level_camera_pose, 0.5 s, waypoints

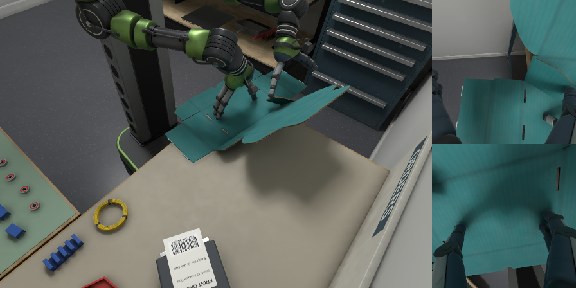R 76 610 646, -1 100 -2, -84 -1 -55, 126, tips 0 -76 145, 12 74 147, -12 69 148. L 263 568 704, 35 86 -37, -76 3 -65, 126, tips 0 103 127, 12 -102 129, -12 -102 129. Base. Camera 1447, 1 78 62, 100 -2 0
R519652412499600498416499445126t500500500i500500500m500500500 L566642426535586463424503435126t500500500i500500500m500500500 B500500500

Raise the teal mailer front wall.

R511653401500600500416500445116t500504502i500499500m500498501 L550631446538590479423518439126t500501500
